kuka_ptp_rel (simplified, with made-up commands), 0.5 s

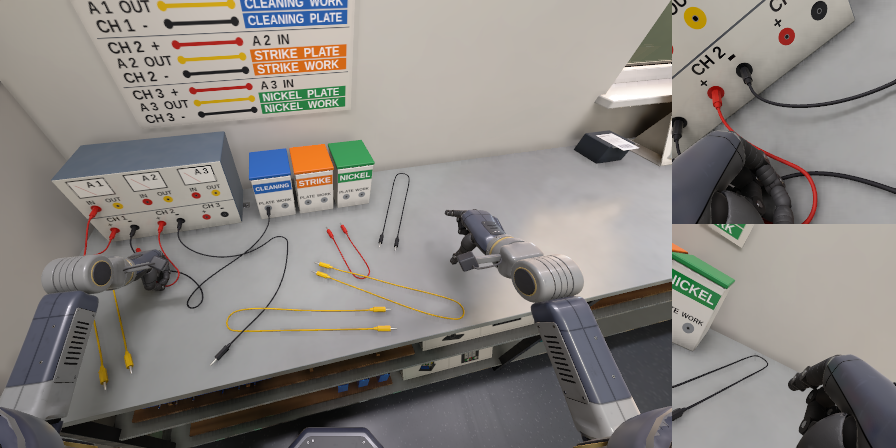R joints 85 36 -79 112 35 -48 12, 535 -276 108, 47 15 -87, 88 0 48, 72, tips 15 -12 123, 16 105 124, 6 44 74, -10 40 66, -21 39 60. L joints 85 41 -71 93 39 -68 5, 480 430 -4, 1 -4 -100, -98 -21 0, 0, tips 17 -40 106, 19 -50 108, 7 -44 65, -9 -40 58, -21 -40 53. Torso joints 500. Base. Head 0 46. Camera 113 0 583, 70 0 -72, 0 -100 0

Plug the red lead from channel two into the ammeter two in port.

R: GRIP(71.3)
L: PTP_REL {A1 0.96, A2 -0.51, A3 -0.30, A4 0.92, A5 -0.15, A6 -0.40, A7 -0.27}
L: GRIP(0.5)
L: SET_thumb({thumb_x -0.5, thumb_y -0.9, thumb_z 0.1})
L: SET_index({index_x 0.2, index_y 1.0, index_z -0.3})
L: SET_middle({middle_x 0.0, middle_y -1.0, middle_z -0.8})
L: SET_ring({ring_x -0.8, ring_y -1.0, ring_z -1.6})
L: SET_little({little_x -0.4, little_y -1.3, little_z -0.6})
